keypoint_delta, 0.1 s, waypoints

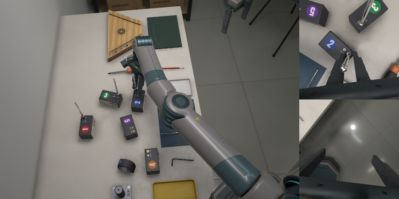R 363 914 946, 0 100 0, 77 0 64, 128. L -102 1055 683, -16 97 -16, -69 1 73, 22. Camera 1126, -4 86 51, 100 4 0

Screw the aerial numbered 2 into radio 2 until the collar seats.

R500500500 L498500503518500479491501514
